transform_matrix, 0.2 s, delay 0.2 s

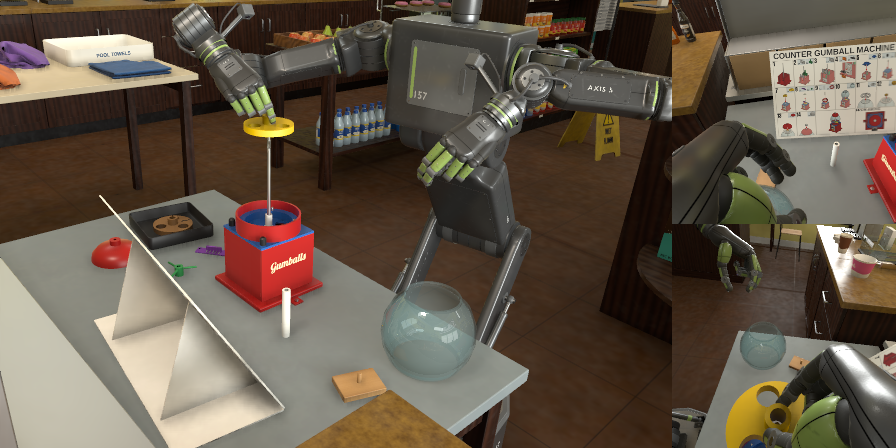R 438 -200 389, -45 21 -87, 42 91 1, 10, tips 15 29 124, 15 62 125, 6 45 63, -10 42 56, -22 42 51. L 379 146 343, -1 -51 -86, -100 1 0, 31, tips 15 -24 124, 23 -69 125, 6 -70 125, -10 -40 66, -21 -39 59. Base. Camera 1319 616 722, -73 -53 -43, -60 80 5
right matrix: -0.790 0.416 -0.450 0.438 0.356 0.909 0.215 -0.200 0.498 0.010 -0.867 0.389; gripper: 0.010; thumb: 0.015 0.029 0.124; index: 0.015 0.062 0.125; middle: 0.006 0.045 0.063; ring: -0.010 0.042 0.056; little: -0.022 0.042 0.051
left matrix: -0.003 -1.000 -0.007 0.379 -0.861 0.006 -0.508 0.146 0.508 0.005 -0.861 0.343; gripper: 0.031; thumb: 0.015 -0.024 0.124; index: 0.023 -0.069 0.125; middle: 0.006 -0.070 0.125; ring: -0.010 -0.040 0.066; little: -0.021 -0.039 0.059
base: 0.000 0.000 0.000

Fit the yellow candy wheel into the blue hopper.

right matrix: -0.794 0.412 -0.448 0.438 0.353 0.911 0.212 -0.200 0.495 0.011 -0.869 0.333; gripper: 0.000; thumb: 0.017 0.049 0.118; index: 0.018 0.043 0.118; ring: -0.010 0.043 0.056; little: -0.021 0.041 0.051
left matrix: -0.003 -1.000 -0.007 0.379 -0.861 0.006 -0.508 0.146 0.508 0.004 -0.861 0.342; thumb: 0.014 -0.024 0.124; index: 0.023 -0.070 0.125
